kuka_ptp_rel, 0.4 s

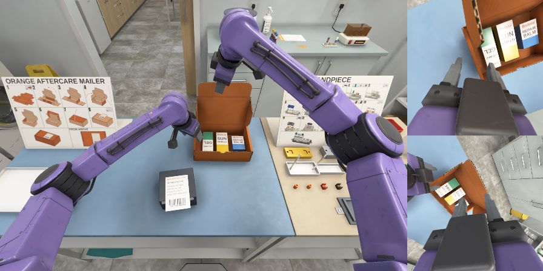R joints 93 19 112 75 -76 -114 18, 645 -59 305, 47 7 -88, 84 -34 42, 43. L joints 64 25 117 90 -92 -100 56, 595 45 102, 33 -21 -92, -52 -86 1, 59. Torso joints 776. Base. Head 0 49. Camera 129 0 629, 66 0 -75, 0 -100 0

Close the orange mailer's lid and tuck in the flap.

R: PTP_REL {A1 2.71, A2 -8.33, A3 0.38, A4 -14.57, A5 0.31, A6 -2.31, A7 -12.81}
R: GRIP(48.1)
L: PTP_REL {A1 -0.61, A2 0.20, A3 3.17, A4 -4.17, A5 6.28, A6 0.76, A7 -21.61}
L: GRIP(70.9)
SET_torso({t1 -0.8})
